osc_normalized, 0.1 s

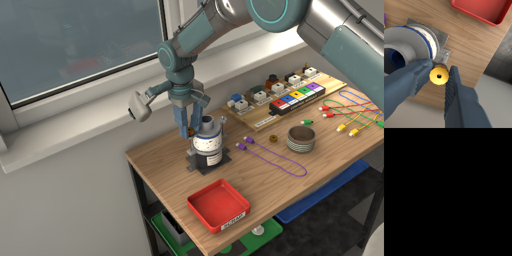R 714 50 149, 1 0 -100, -6 100 0, 25. Camera 25 460 783, 67 -42 -61, -58 -81 -8

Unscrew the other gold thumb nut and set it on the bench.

[-0.015, -0.007, 0.000, 0.003, -0.006, 0.329, 1.00]
